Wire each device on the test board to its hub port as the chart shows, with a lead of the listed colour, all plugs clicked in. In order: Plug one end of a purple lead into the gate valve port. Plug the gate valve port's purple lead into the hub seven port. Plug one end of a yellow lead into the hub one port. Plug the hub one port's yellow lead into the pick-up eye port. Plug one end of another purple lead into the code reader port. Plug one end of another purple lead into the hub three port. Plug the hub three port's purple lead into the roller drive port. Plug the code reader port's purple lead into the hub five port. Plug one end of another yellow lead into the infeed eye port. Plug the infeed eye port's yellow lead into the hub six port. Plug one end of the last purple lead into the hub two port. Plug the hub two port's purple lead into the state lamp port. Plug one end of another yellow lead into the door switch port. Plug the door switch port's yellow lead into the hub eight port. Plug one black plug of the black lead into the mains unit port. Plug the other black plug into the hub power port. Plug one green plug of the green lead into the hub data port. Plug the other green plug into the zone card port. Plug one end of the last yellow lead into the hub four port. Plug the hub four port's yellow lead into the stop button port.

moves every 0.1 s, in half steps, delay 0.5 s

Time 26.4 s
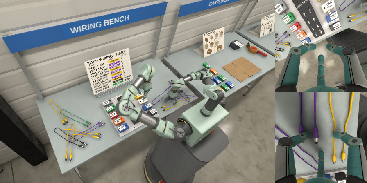C551 R607830495500600500474500403073t500455647i539522647m461522646e671762521 L532750446500600500582500558034t500525646i521488647m479487647e499711387

R502500499t500507493i493496491m508496490
Rt500511489i490494487m511494486
Rt500512487i490494487m510494488
Rt500511492i491495493m509495494
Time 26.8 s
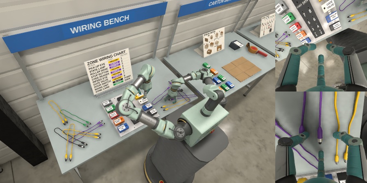C551 R607830497500600500474500403073t500455647i539522647m461522646e672762521 L532750446500600500582500558034t500525646i521488647m479487647e499711387

Ri491495497m508495498
Ri496498500m505497500
Rt500503499i496498500m504498500
Rt500502500i499500500m501500500
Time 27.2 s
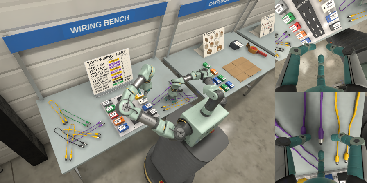C551 R607830498500600500474500403054t500464639i530517637m471517636e672762521 L532750446500600500582500558034t500525646i521488647m479487647e499711387

Rt500500499i494496498m505497498
Rt500503500i499499500m501499500
Rt500504499i496497498m504497498
Rt500503500i501501501m498501501
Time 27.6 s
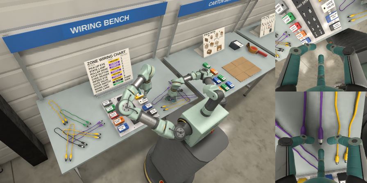C551 R607830497500600500474500403035t500473633i522513633m479512633e672762521 L532750446500600500582500558034t500525646i521488647m479487647e499711387

R501500497
hold
hold
R502500499
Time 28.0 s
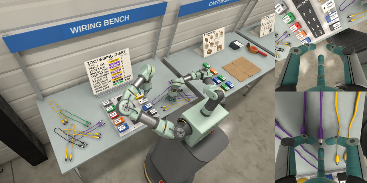C551 R607830497500600500474500403028t500476632i519511632m482511632e672762521 L532750446500600500582500558034t500525646i521488647m479487647e499711387

R502500499
hold
R502502499
hold
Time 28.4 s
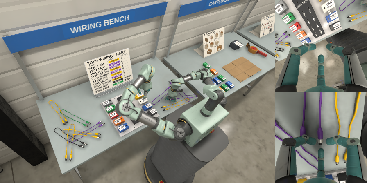C551 R607830497500600500474500403029t500477632i519512633m480511633e672762521 L532750446500600500582500558034t500525646i521488647m479487647e499711387

R502506499
R502510499
R500516500
R500516500
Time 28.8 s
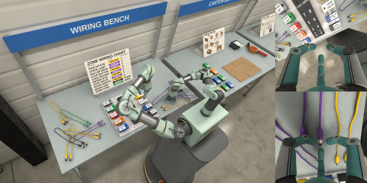C551 R607831497500600500474500403030t500477632i519512633m480511633e672762521 L532750446500600500582500558034t500525646i521488647m479487647e499711387

R500514500
hold
hold
hold
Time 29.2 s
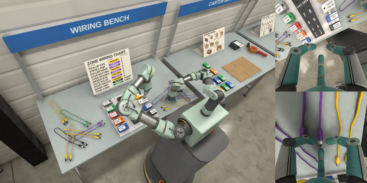C551 R607832498500600500474500403030t500477632i519512633m480511633e672763521 L532750446500600500582500558034t500525646i521488647m479487647e499711387

Rt500505500i496497500m505497500
hold
Ri495497500
Rt500503501m504498500
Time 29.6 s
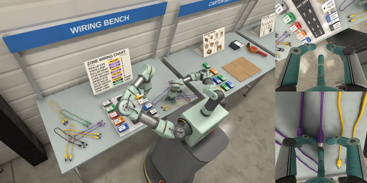C551 R607834498500600500474500403030t500477632i519512633m480511633e672765521 L532750446500600500582500558034t500525646i521488647m479487647e499711387

Rt500501499i496498498m504498498
Rt500505496i492495494m509495494
Rt500505495i491495493m509495493
Rt500506497i492495495m507496496
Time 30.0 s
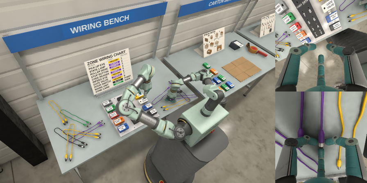C551 R607834498500600500474500403020t500482632i516509633m484509633e672765521 L532750446500600500582500558034t500525646i521488647m479487647e499711387

Rt500505498i494495497m504498499
Ri496494497m502499500
Rt500503499i497494498m501500500
Rt500502499i498495498m500501500
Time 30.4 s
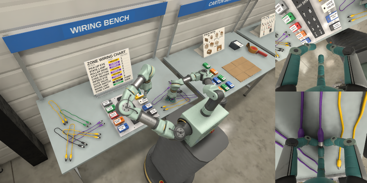C551 R607834498500600500474500403013t500484631i512508631m489506630e672765521 L532750446500600500582500558034t500525646i521488647m479487647e499711387

Ri500496499m498501501
R501494497t500501499m498501501
R501484497t500501500i500497500m499500500
R501468497
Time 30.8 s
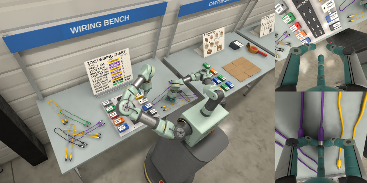C551 R607834498500600500474500403012t500484631i512508631m490506631e672765521 L532750446500600500582500558034t500525646i521488647m479487647e499711387

R502456499t500503498i498496498m503499498
R502450499t500505497i496495496m504498497
R502456499
R501468497t500505498i495495497m503498499
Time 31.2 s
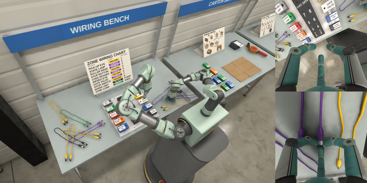C551 R607834498500600500474500403014t500483632i513508632m488507632e672764521 L532750446500600500582500558034t500525646i521488647m479487647e499711387

Rt500506497i494494496m504498498
Rt500507496i492493495m505497497
Rt500508495i492492494m505497496
Rm505497497
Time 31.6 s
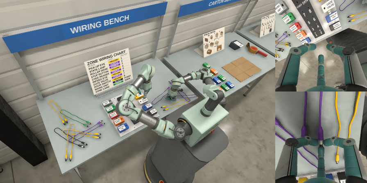C551 R607827498500600500474500403012t500483632i513507632m490506630e672761521 L532750446500600500582500558034t500525646i521488647m479487647e499711387

R502498499
Ri493493494m504497497
hold
Rt500507496i493493495
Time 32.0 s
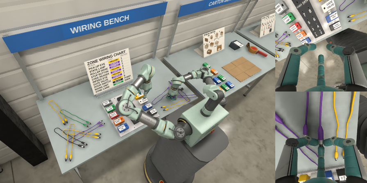C551 R607826498500600500474500403011t500484632i513507632m491505630e672759521 L532750446500600500582500558034t500525646i521488647m479487647e499711387

Ri494493495m504498498
hold
R504494498501500502500m503498498
R507486501500500504500
R520466507502498510500
R536440513503498518500t500506496i495493496
R553414519504500526500
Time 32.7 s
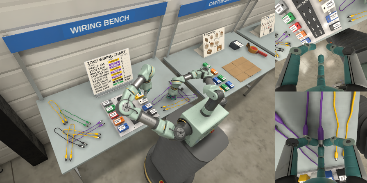C551 R607826498500600500474500403011t500484632i513507632m491505630e672759521 L532750446500600500582500558034t500525646i521488647m479487647e499711387

R566396523507500534500
R573384526506500536500
R576380527507500538500
R577378529507500538500
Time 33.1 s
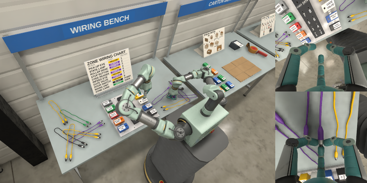C551 R608823498497600501474500403011t500484632i513507632m491505630e677758521 L532750446500600500582500558034t500525646i521488647m479487647e499711387

R575378530508500540500
R574378528508500540500
R572378527510500539500
R566374524509500537500t500507496
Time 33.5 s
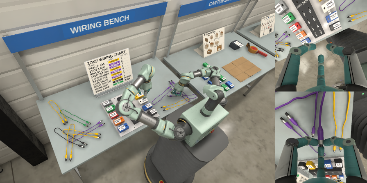C551 R615810502483598503475499403011t500484632i513507632m491505630e693753519 L532750446500600500582500558034t500525646i521488647m479487647e499711387

R556372520507500538500m502498498
R546366518507500538500
R538364513508500540500
R532360510508500540500
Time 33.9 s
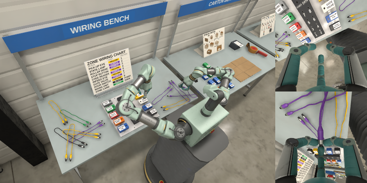C551 R626792507463593507475497403011t500484632i513507632m491505630e717748509 L532750446500600500582500558034t500525646i521488647m479487647e499711387

R530360509508500540500
R529358507508500540500
R529360507507500538500
R527358508508500540500
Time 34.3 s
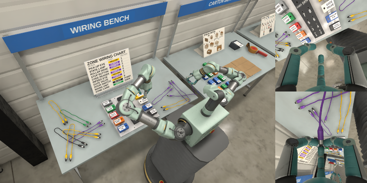C551 R636770511443581511476496403011t500484632i513507632m491505630e737744494 L533750446500600500582500558034t500525646i521488647m479487647e499711387

R527360508508500540500
R526360506510500539500
R526362506509500537500
R524368505507500534500
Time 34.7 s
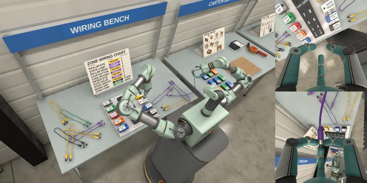C551 R640749513427567514476495403011t500484632i513507632m491505630e742742487 L532750446500600500582500558034t500525646i521488647m479487647e499711387

R519378503504500526500
R512392502503500518500
R506404500e459474543
R501412497e458470545
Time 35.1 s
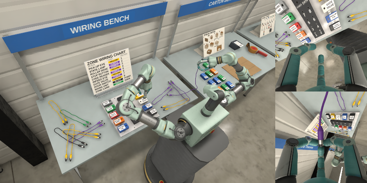C551 R643730515416552516477494403011t500484632i513507632m491505630e744742485 L533750446500600500582500558034t500525646i521488647m479487647e499711387

R498416496e456462544
R498418494
R498418496
R500418496
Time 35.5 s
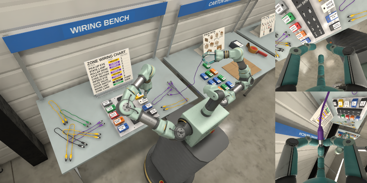C551 R647710516409538518478494403011t500484632i513507632m491505630e742741487 L533750446500600500582500558034t500525646i521488647m479487647e499711387

R500418496
R498418496
R498418494
R498422494
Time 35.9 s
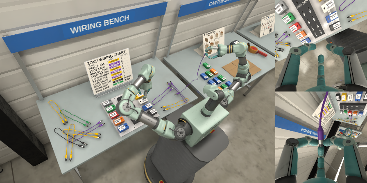C551 R647698516409537518478493403011t500484632i513507632m491505630e735735494 L532750446500600500582500558034t500525646i521488647m479487647e499711387

R498430494
R500444496
R500462496
hold
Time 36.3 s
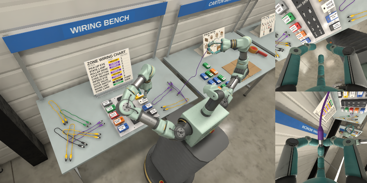C551 R647684516409537518478493403011t500484632i513507632m491505630e726726500 L533750446500600500582500558034t500525646i521488647m479487647e499711387

hold
hold
hold
R498496496
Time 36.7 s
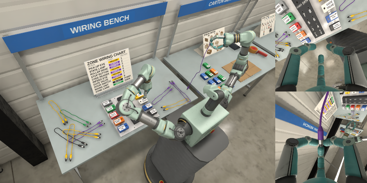C551 R647674516409537518478493403011t500484632i513507632m491505630e721718501 L532750446500600500582500558034t500525646i521488647m479487647e499711387

hold
R498496494
R495496493
hold
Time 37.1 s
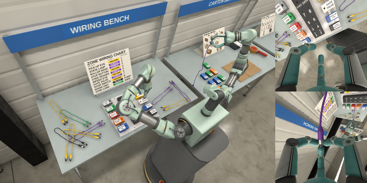C551 R647673516409537518478493403011t500484632i513507632m491505630e721718501 L533750446500600500582500558034t500525646i521488647m479487647e499711387

R498496494
hold
hold
hold
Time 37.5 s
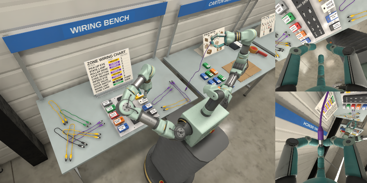C551 R647673516409537518478493403011t500484632i513507632m491505630e721718501 L532750446500600500582500558034t500525646i521488647m479487647e499711387

hold
hold
hold
hold
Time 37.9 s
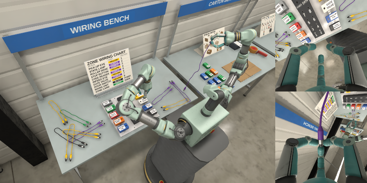C551 R646672516409537518478494403011t500484632i513507632m491505630e720717501 L532750446500600500582500558034t500525646i521488647m479487647e499711387

R493498494
R484498492
R460500482
R437502474
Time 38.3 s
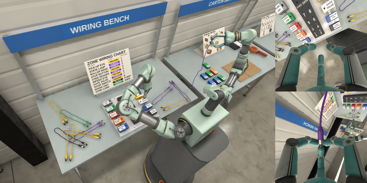C551 R646672516409536518478494403011t500484632i513507632m491505630e720717501 L532750446500600500582500558034t500525646i521488647m479487647e499711387

R413504467
R400504462
R392504458
R389504457
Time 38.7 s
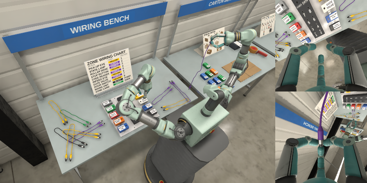C551 R645673516409536518478494403011t500484632i513507632m491505630e720717502 L533750446500600500582500558034t500525646i521488647m479487647e499711387

R392508458e442480522
R400514462
R422530468
R444546475
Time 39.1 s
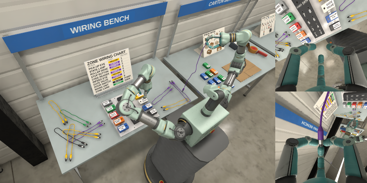C551 R633673512409537518478494403011t500484632i513507632m491505630e713715505 L532750446500600500582500558034t500525646i521488647m479487647e499711387

R470556484501500502500
R488558492
R498548496
R501534497t500507495m501498499
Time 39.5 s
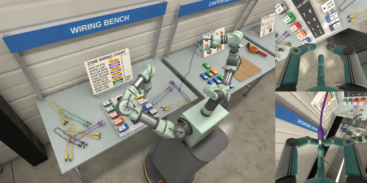C551 R617675506409537518478494403011t500484632i513507632m491505630e705712508 L532750446500600500582500558034t500525646i521488647m479487647e499711387

R500520496
hold
hold
hold
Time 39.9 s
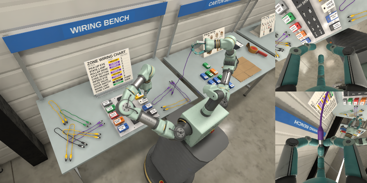C551 R611684504409536518478494403011t500484632i513507632m491505630e706717510 L532750446500600500582500558034t500525646i521488647m479487647e499711387

hold
hold
hold
hold
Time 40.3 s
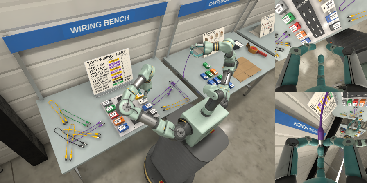C551 R611687504408536518478494403011t500484632i513507632m491505630e707719510 L532750446500600500582500558034t500525646i521488647m479487647e499711387

R502496499
hold
hold
R501498497
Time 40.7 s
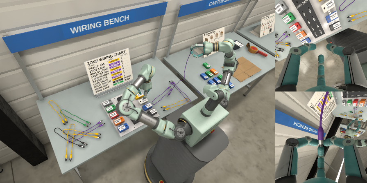C551 R611687504409536518478494403011t500484632i513507632m491505630e707719510 L532750446500600500582500558034t500525646i521488647m479487647e499711387

hold
hold
R500504496
R500516496
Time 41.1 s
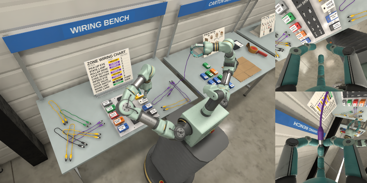C551 R611687504409536518478494403011t500484632i513507632m491505630e707719510 L532750446500600500582500558034t500525646i521488647m479487647e499711387

R500542496
R501570497
R501598497504498498500
R498614496509494496500 L505500502501500497500
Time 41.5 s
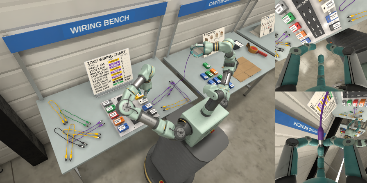C551 R611687504409536518478494403011t500484632i513507632m491505630e707719510 L532750446500600500582500558034t500525646i521488647m479487647e499711387

R490622496527482491500 L516510517507500491500
R478624494545468483500i495492496m503499499 L529522540514500481500
R466624492569450478500 L548538569522500469500
R456624492585436476500 L565554594530500457500
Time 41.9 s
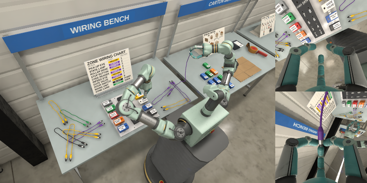C551 R611694504409536518478494403011t500484632i513507632m490505630e710725510 L532750446500600500582500558034t500525646i521488647m479487647e499711387

R451624492596426475500t500509494i494491494m504497497e489544511 L577564613536500451500
R449624493599422478500i493491494m505496496e480542515 L585570621538500445500
R449622491602418484500e476540516 L588570624540500445500
R450622490601416488500 L590572623541500442500
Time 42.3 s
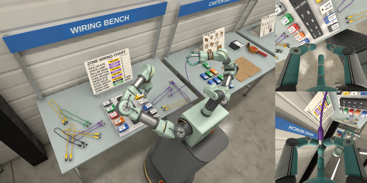C551 R609713504409538515488509401011t500484632i513507632m491505630e715735510 L535752449505600504582494557034t500525646i521488647m479487647e498716390

R449622491601414493500m504497497 L590572618541500442500
R449622493598412496500 L588574608538500445500
R448622494596410501500 L574566584533498454500
R449622491596408506500 L557552559525498466500
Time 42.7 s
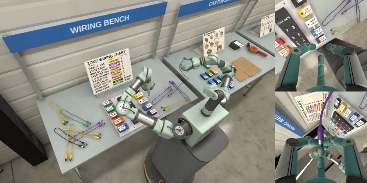C551 R603730503411545503521548415011t500484632i513507632m491505630e714741511 L545760465526595518578468554034t500525646i521488647m479487647e496729397

R449622491593404511500 L537532532
R449622491591404516500 L519516514509500490500
R449622491588402520500 L510504502505500496500
R447622492585402523500 L502500499
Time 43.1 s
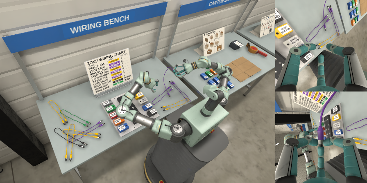C551 R594752501416552487554581475011t500484632i513507632m491504630e708749514 L561772486554575537562434543034t500525646i521488647m479487647e499757407

R449622491581402527500
R451616492575404530500
R458596493562418529500
R469572493546438522500
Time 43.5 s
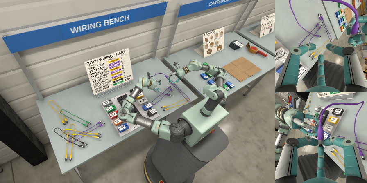C551 R587769500422557475548581534011t500484632i513507632m491504630e701755517 L567778492562565543553424538034t500525646i521488647m479487647e501765408

R481542495528462515500
R491520495516480506500t500507495i495493495m502498498
Rt500505497i496494497m501499499
hold
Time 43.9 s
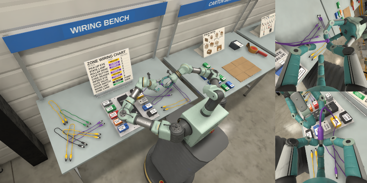C551 R579790499432561460502556583011t500484632i513507632m491505630e687765519 L567778492563564544553424537034t500525646i521488647m479487647e501766408

Rt500507496i495494496m502499498 Li501502499
Ri495493496
R501498497 Li501503499
hold
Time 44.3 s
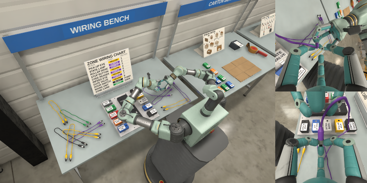C551 R576797499436563455479542588011t500484632i513507632m491504630e684767519 L567778492563564544553424537034t500525646i521486647m479487647e501766408

hold
L504498498499500503500
L506502500497500503500
L514512507492500512500i500502500
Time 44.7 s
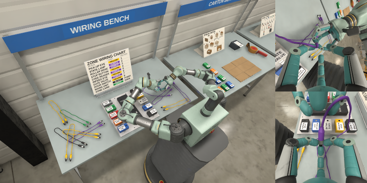C551 R576797498437563455478541589011t500484632i513508632m490505630e683767519 L567778492563564544553424537034t500525646i522486647m479487647e501766408

L523524514486500519500
L529534518483502522500
L529538518483502522500
L521540513487502516500i499500500
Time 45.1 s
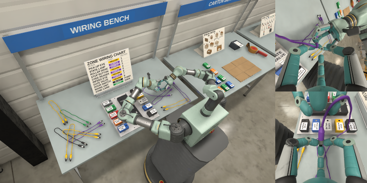C551 R576798498436563455478541589011t500484632i513507632m490505630e683767519 L567778492562565544553424537034t500525646i522488646m479487647e501766408

L513536505
L506528500i499499500
L501520497
Rm503499498
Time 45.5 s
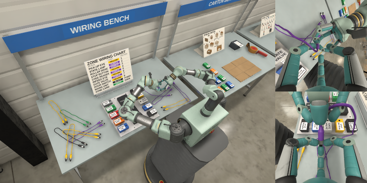C551 R576798498437563455478541589011t500484632i513507632m491505630e683767519 L570781494558571540558430541034t500525646i523489646m479487647e503763413

hold
hold
Lt500498500i498501500m502502500
Lt500496500i496502500m504503500
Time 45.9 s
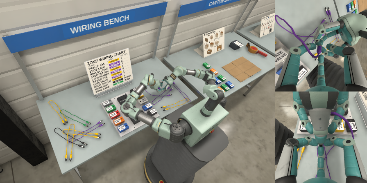C551 R576798499436563455478541589011t500484632i513507632m491505630e683767519 L572788496553577535563437544034t500525646i522488646m479487647e506762418

Lt500496500i496502500m505503500
Lt500496500i496502500m505503500
Lt500496500i496503500m505503500
Lt500496500i496503500m505503500
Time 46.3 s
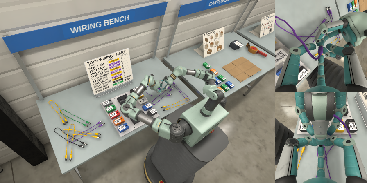C551 R576798498437563455478541589011t500484632i513507632m491505630e683767519 L572789496553577535563437544034t500525646i521488646m479487647e506763418

Lt500496500i496503500m505503500
Lt500496500i495503500m505503500
Lt500496500i495503500m501500499
L501498497t500496500i497501500
